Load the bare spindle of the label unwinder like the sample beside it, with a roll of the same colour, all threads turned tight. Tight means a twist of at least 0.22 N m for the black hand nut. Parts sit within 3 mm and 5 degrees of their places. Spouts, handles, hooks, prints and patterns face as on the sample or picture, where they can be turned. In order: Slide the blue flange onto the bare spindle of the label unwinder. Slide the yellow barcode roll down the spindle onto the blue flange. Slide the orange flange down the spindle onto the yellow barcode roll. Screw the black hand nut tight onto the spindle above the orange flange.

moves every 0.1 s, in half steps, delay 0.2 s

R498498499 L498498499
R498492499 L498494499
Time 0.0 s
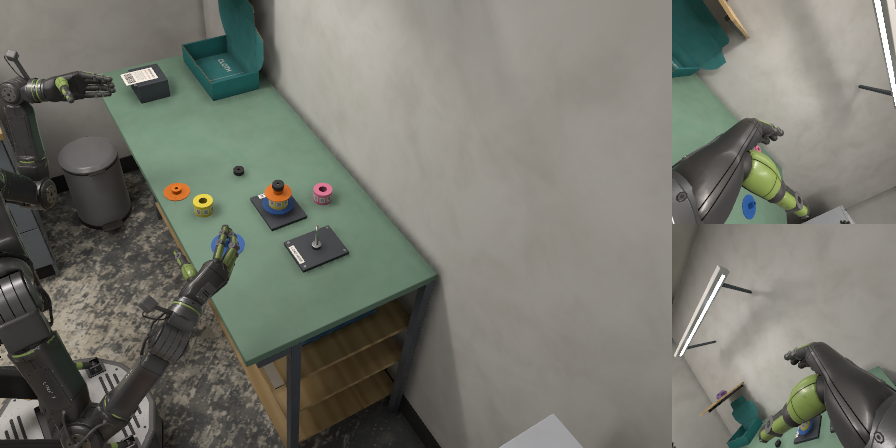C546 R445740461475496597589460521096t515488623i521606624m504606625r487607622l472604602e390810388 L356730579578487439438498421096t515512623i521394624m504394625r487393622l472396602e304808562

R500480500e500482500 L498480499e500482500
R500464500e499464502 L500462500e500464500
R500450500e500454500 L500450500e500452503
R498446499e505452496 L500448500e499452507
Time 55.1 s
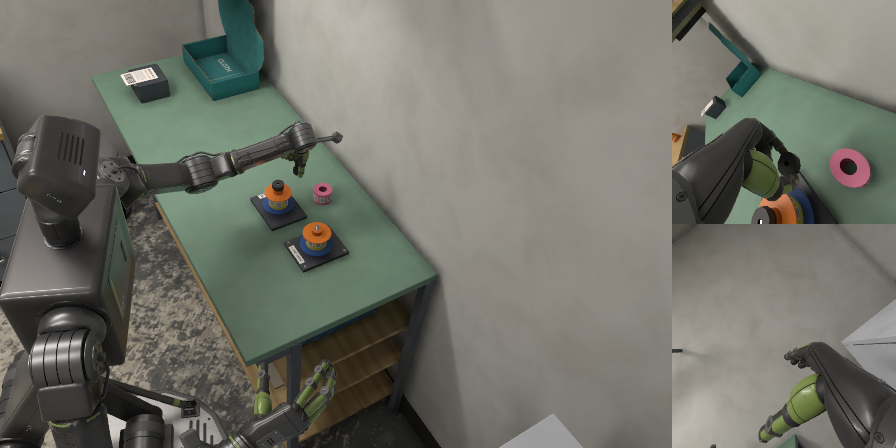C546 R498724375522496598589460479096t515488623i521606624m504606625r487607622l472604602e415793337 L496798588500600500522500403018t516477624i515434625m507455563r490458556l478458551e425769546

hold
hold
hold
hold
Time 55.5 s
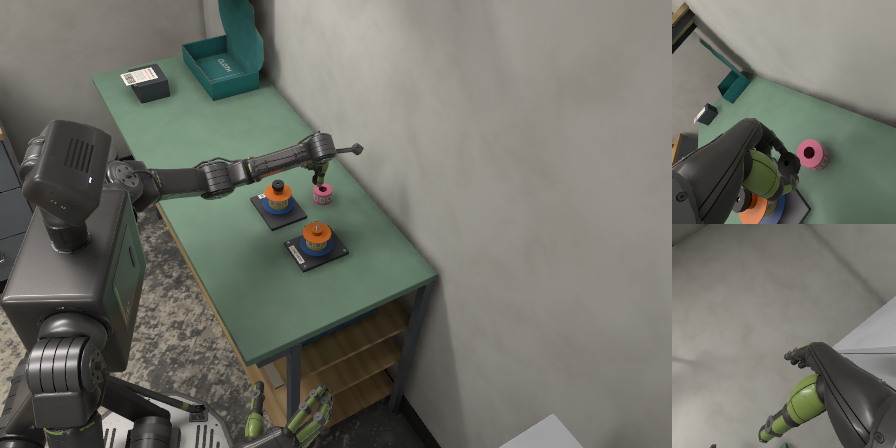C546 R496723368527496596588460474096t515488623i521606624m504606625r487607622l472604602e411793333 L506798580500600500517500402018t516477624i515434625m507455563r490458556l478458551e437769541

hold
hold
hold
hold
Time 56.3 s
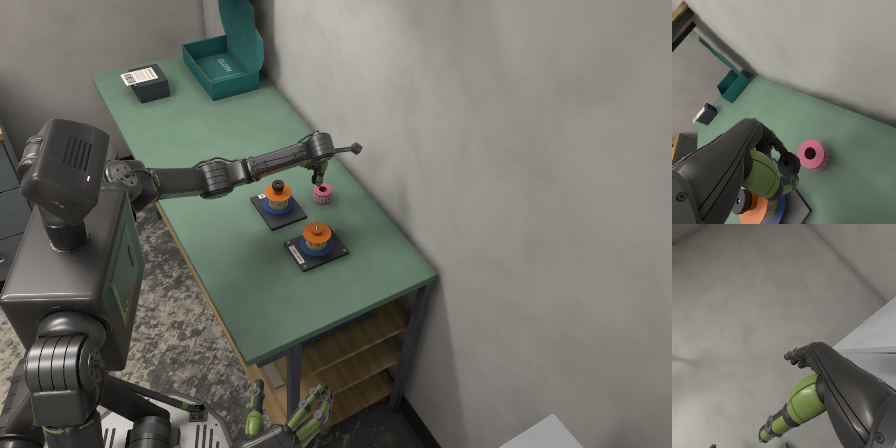C546 R496723368527496596588460474096t515488623i521606624m504606625r487607622l472604602e411793333 L506798581500600500517500402018t516477624i515434625m507455563r490458556l478458551e437769541

L498490467500494500500
L498490473500494500500
L499492478500494500500
L499494480500492500500t500482496r500499500
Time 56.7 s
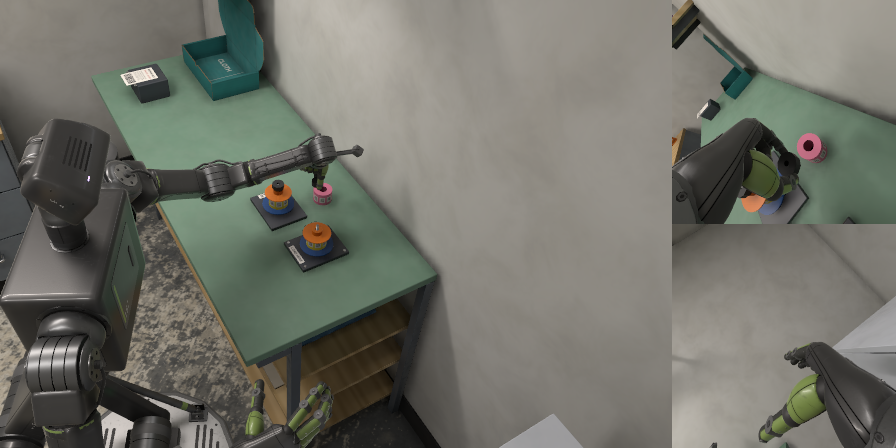C546 R496724368527496596588460474096t515488623i521606624m504606625r487607622l472604602e411793333 L506796575500600500521500402017t516477624i515434625m507455563r490458556l478458551e438770539

L499494480500492500500
L503488476500494500500e508492499
L510482473500496498500e500460530
L501486476500494498500e490428557
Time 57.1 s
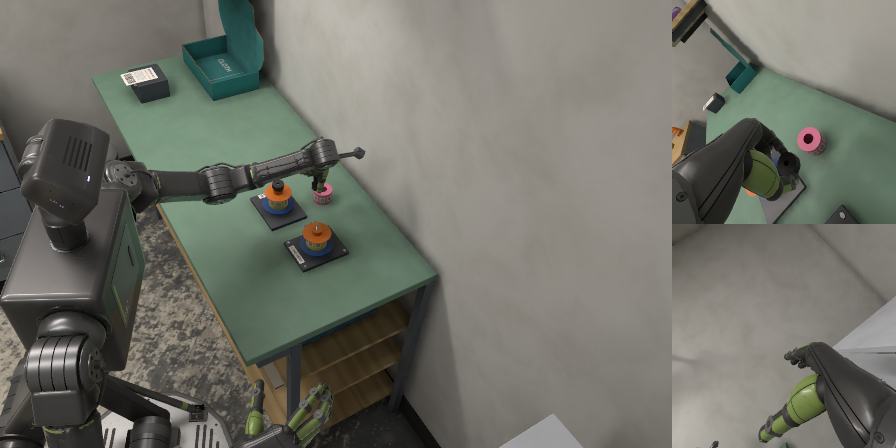C546 R496723368527496596588460474096t515488623i521606624m504606625r487607622l472604602e412793333 L506796571500600500526500403017t515477624i515434625m507455563r490457556l478458551e440770537

L493492475498490500500e490416555
L492494471498486502500e501422536
L494490467498486500500e512438518
L499488464498486500500e511448508
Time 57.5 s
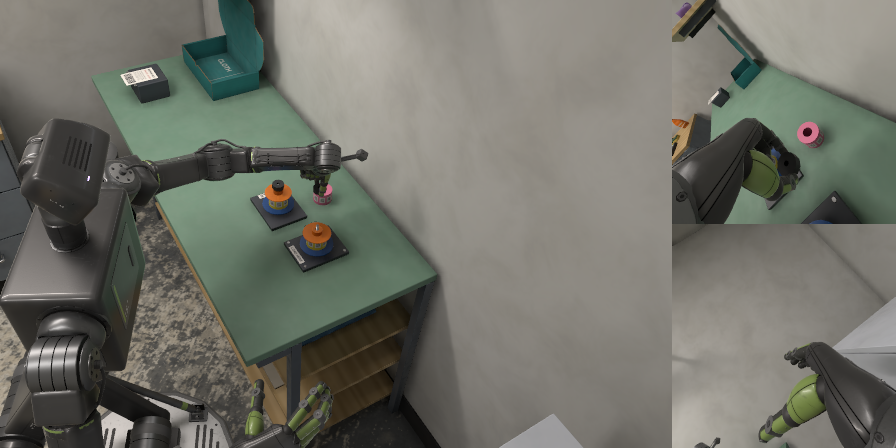C546 R496723368527496596588460474096t515488623i521606624m504606625r487607622l472604602e411793333 L507794565500600500531500405017t515477624i515434625m507455563r490457556l478458551e439758546

L501488462498488500500e518454500
L501486452498484500500e523448495
L500482427498476500500e537434483
L500482411498472500500e544432472
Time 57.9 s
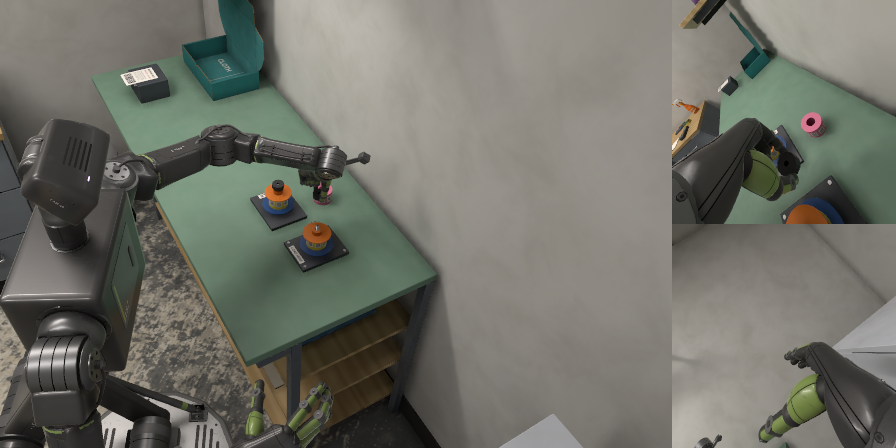C546 R496724368527496596588460474096t515488623i521606624m504606625r487607622l472604602e411793333 L507792557500600500541500409017t515477624i515434625m507455563r490457556l478458551e441746549

L501488409500474502500e543448464
L501496423500480502500e537466465
L499508451498488500500e523486477
L497516479498496500500e510498489
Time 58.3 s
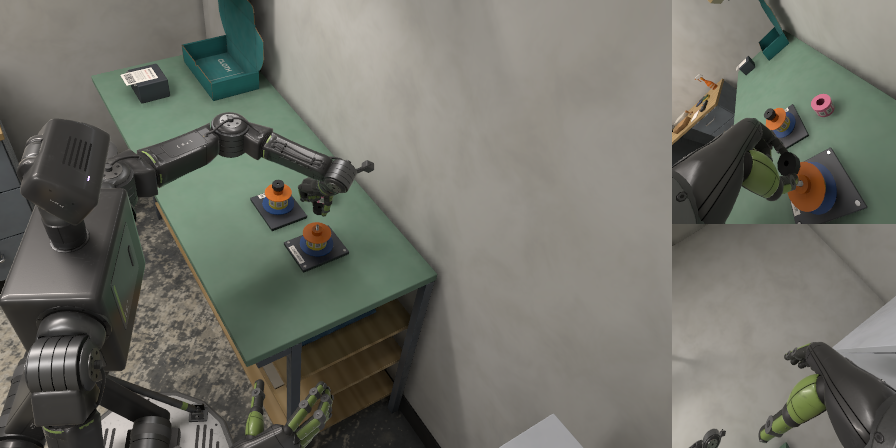C546 R496724368527496596588460474096t515488623i521606624m504606625r487607622l472604602e411793333 L507790539500600500558500418017t515477624i515434625m507455563r490457556l478458551e449733544

L497512494e507496493
Le507492495
L500500500
L498498500
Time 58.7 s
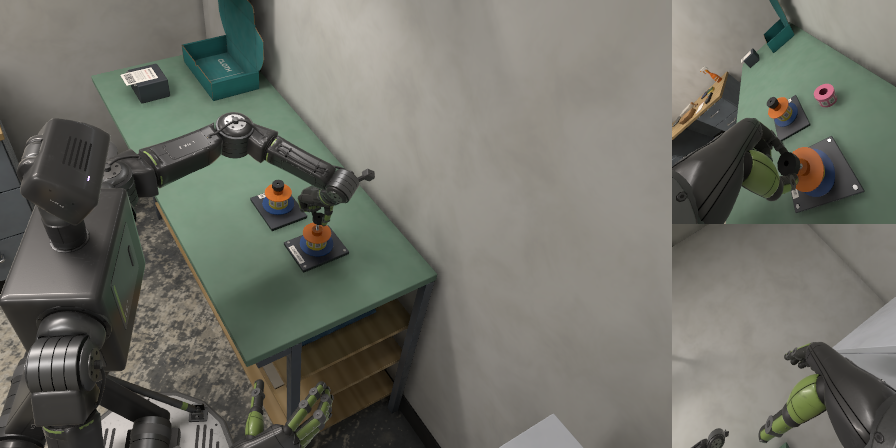C546 R496723368527496596588460474096t515488623i521606624m504606625r487607622l472604602e411793333 L507792534500600499560499420017t515477624i515434625m507455563r490457556l478458551e453730540

hold
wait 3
L498500502
hold
L496498501
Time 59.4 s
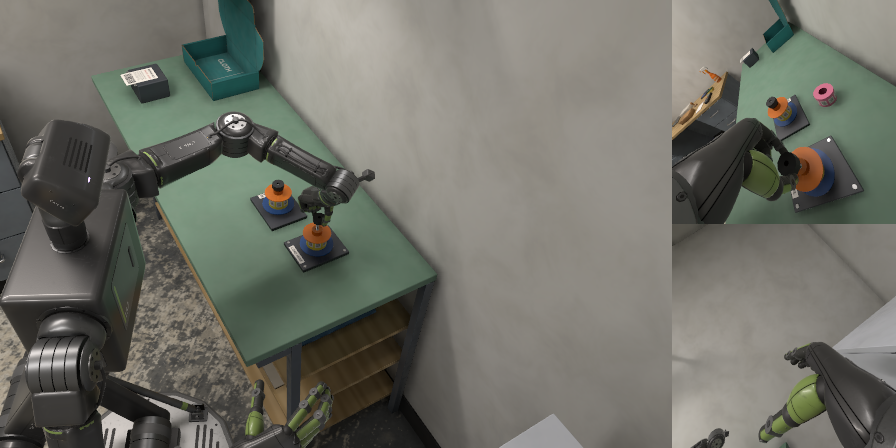C546 R496723368527496596588460474096t515488623i521606624m504606625r487607622l472604602e412793333 L507793534500600499560499420017t515477624i515434625m507455563r490457556l478458551e453730540

hold
hold
hold
hold
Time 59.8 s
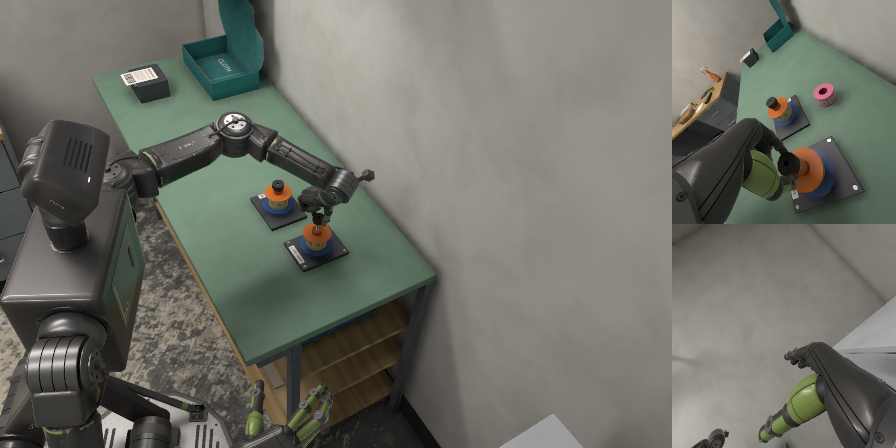C546 R496723368527496596588460474096t515488623i521606624m504606625r487607622l472604602e412793333 L507793534500600499560499420017t515477624i515434625m507455563r490457556l478458551e452730541

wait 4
L496502501502500500500
L494506503504500501500
L494510503e502494498
L496512501e505490497
L500512500
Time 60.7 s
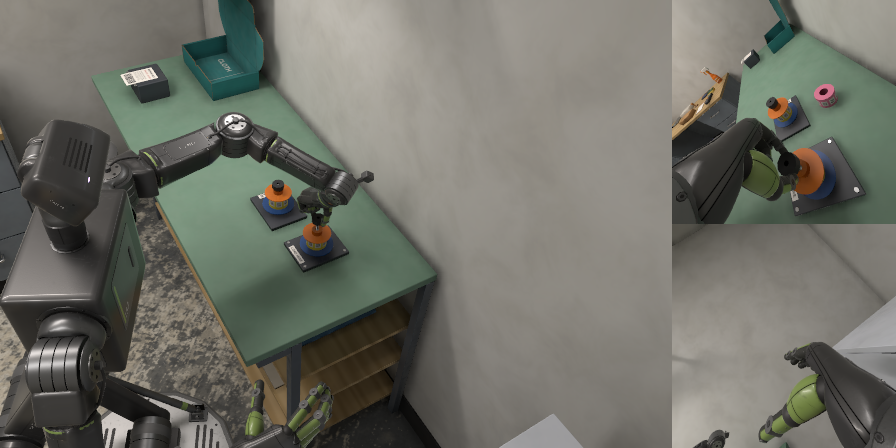C546 R496723368527496596588460474096t515488623i521606624m504606625r487607622l472604602e412793333 L506794535500600501560501420017t515477624i515434625m507455563r490457556l478458551e453730541

L500514500
L498516500
L498518500
L498510500
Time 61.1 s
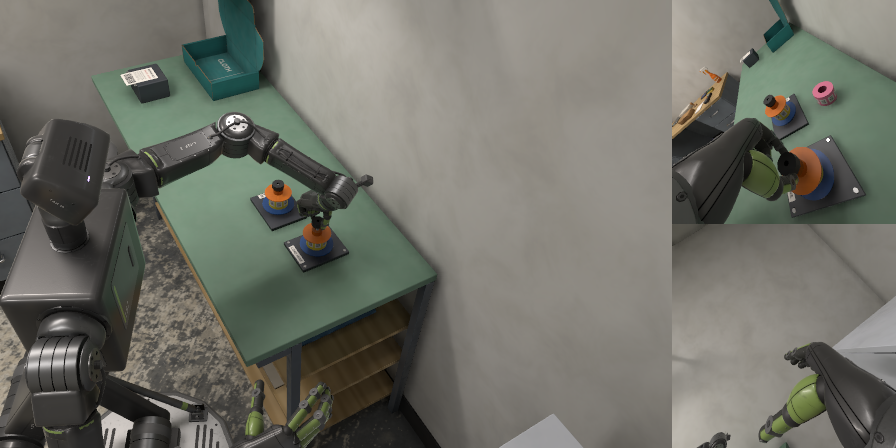C546 R496724368527496596588460474096t515488623i521606624m504606625r487607622l472604602e411793333 L506797535500600501560501420017t515477624i515434625m507455563r490457556l478458551e453730540

L498502500
hold
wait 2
L498502498500516500500
L501502496500532500500
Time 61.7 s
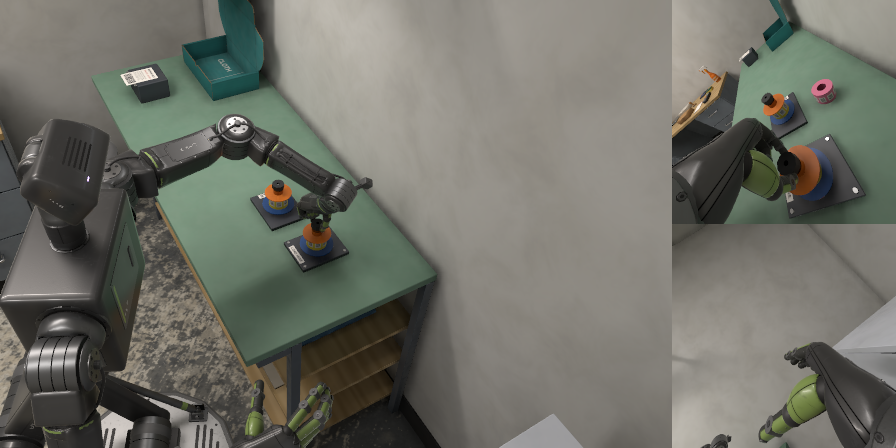C546 R496724368527496596588460474096t515488623i521606624m504606625r487607622l472604602e411793333 L506799535500600501560501420017t515477624i515433625m507455563r490457556l478458551e453731540

L500502498500546500500
L498502498500560500500
L500500500500578500500e463480535
L500500500500592500500
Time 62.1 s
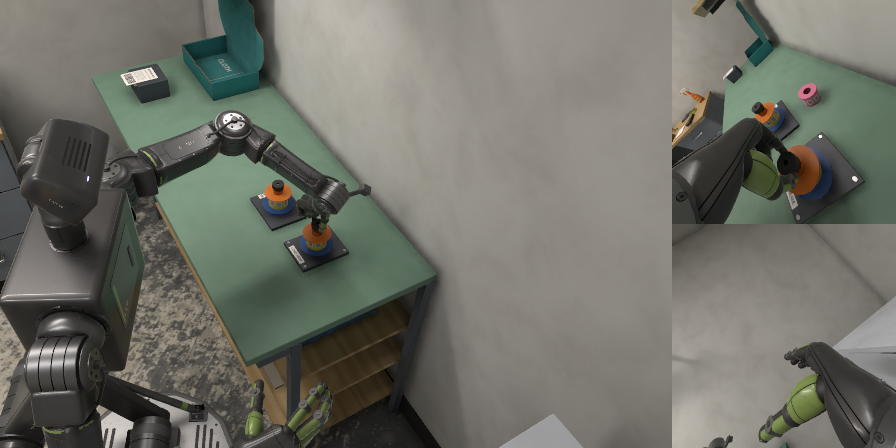C546 R496723368527496596588460474096t515488623i521606624m504606625r487607622l472604602e411793333 L506799535500600501537501407017t515476624i515433625m507455563r490457556l478458551e451730542

L500500500500600500500t500484496i503519494
L500500500500602500500e433486549
Re500500500 L498500502500602500500
L498500502500602500500
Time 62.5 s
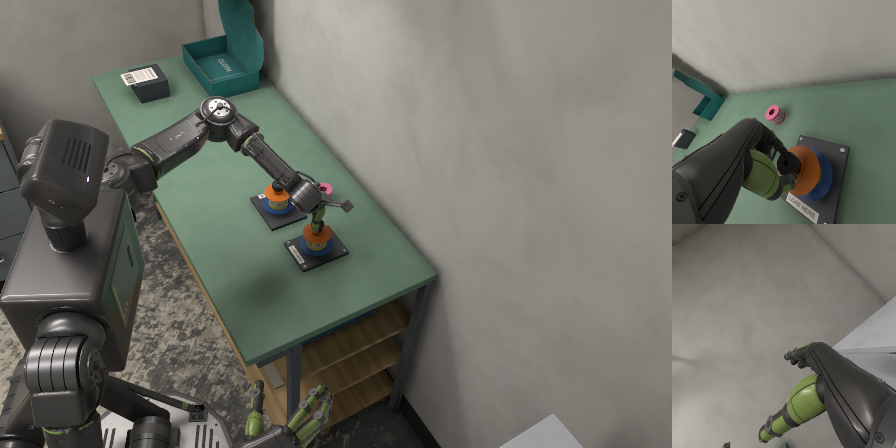C546 R496723368527496596588460474096t515488623i521606624m504606625r487607622l472604602e412793333 L506799534500600501471500404017t515476624i515433625m507455563r490457556l478458551e441727551

L498500502502602500500
L498500502502600500500
L498500502500586498500
L497498504500564498500
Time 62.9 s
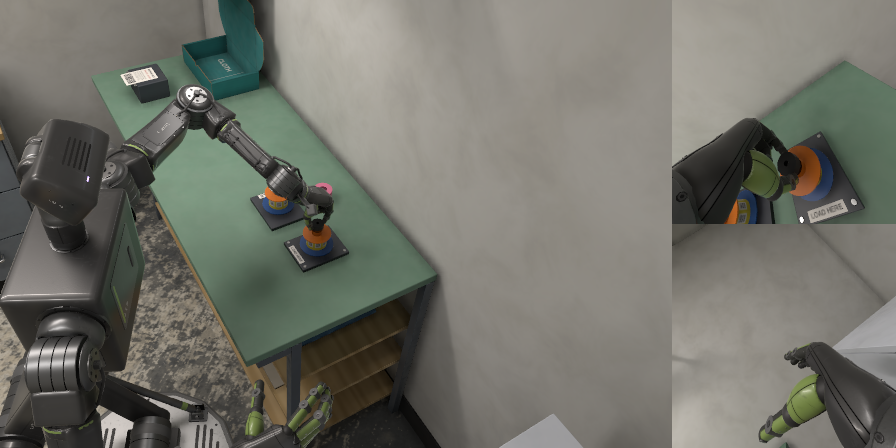C546 R496724368527496596588460474096t515488623i521606624m504606625r487607622l472604602e412793333 L506800534499600501413500450017t515477624i515434625m507455563r490457556l478458551e426725560

L497498504500536498500
L497498504500514498500
hold
L497498504500500500500
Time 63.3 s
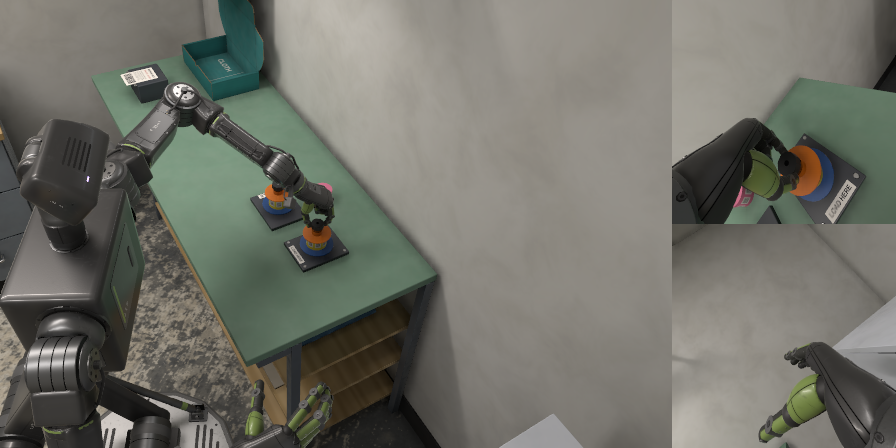C546 R496724368527496596588460474096t515488623i521606624m504606625r487607622l472604602e412793333 L506800534500600501401500487017t516477624i515434625m507455563r490457556l478458551e417726564

hold
hold
L490500501t499487497i502513496
L482500496500498502500t500496499i501505499
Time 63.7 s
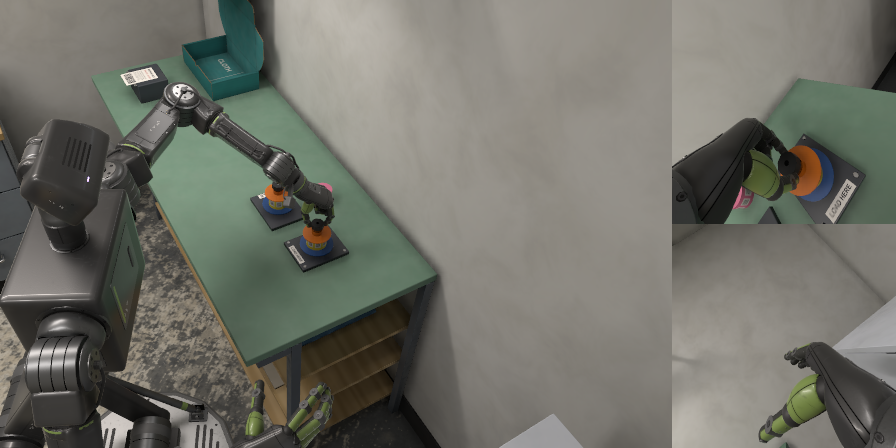C546 R496724368527496596588460474096t515488623i521606624m504606625r487607622l472604602e412793333 L506800534500600500401500488017t516477624i515434625m507455563r490457556l478458551e417726564

L480500485500494502500t500502500i501500500
L480500473500488500500t500506501i501500500
L474500468500486500500t500508500i500501499
L470500470500486502500t500508500i501498499m500501505r500502503l500501501
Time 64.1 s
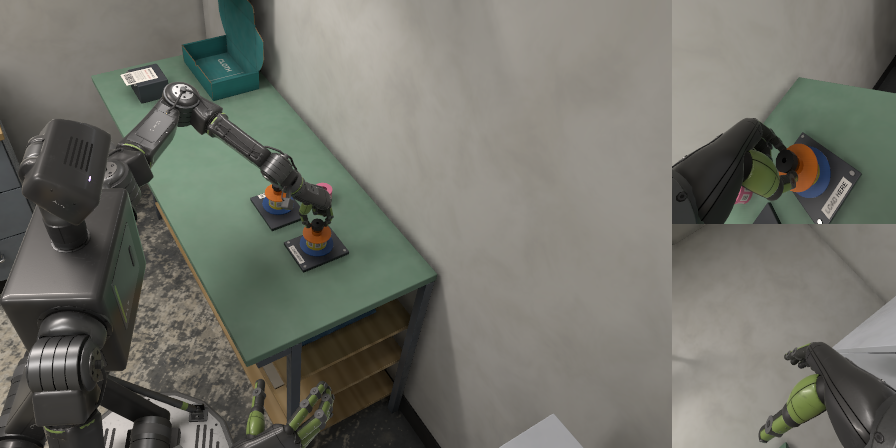C546 R496724369527496596588460474096t515488623i521606624m504606625r487607622l472604602e412793333 L504799532500600501401500485020t516476624i514426626m507455563r490457556l478458551e416727564

L467502479500484502500m500502507r500503504l501502505
L465500491500484502500t500503500m499501509r500502507l500501504e494496501
L467500504500484500500i500505499l500501503
L472500514500484500500t499500500i499506499m500499504r500500504l500500502
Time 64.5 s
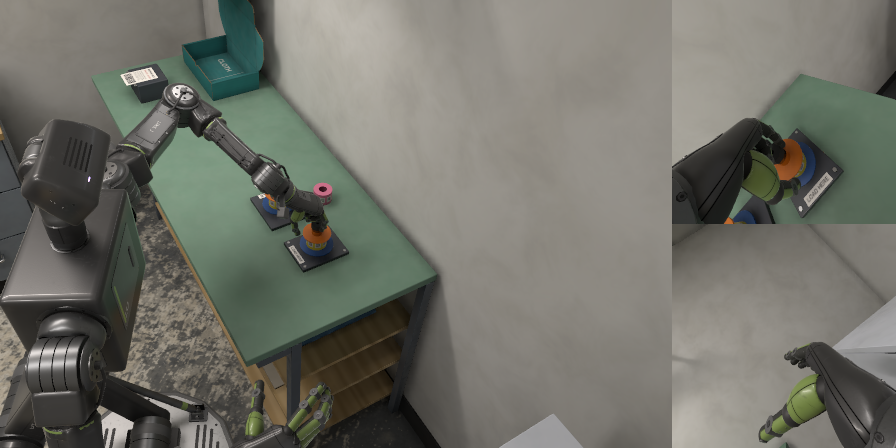C546 R496724368527496596588460474096t515488623i521606624m504606625r487607622l472604602e411793333 L499800527500600500403500475032t516484624i516417625m507457568r490460560l478460554e416727564

L478502525500482502500i498505499
L485500532500482502500i498501500r500500502l501500502
L495502534500482500500i497496501m500500501
L506502531500482500500i497493501l500500502
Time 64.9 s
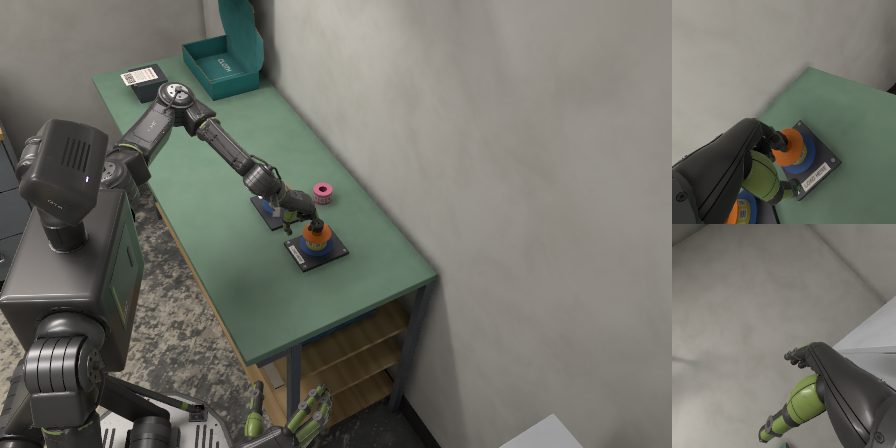C546 R496724368527496596588460474096t515488623i521606624m504606625r487607622l472604602e411793333 L494799528500600500406500465027t515485624i517428624m507456573r490460565l478460557e413727565

L515502524500484502500i497491501l500500501
L522502517500484502500i498490501l500500501
L527500506500484500500i499489501
L531498496500486500500
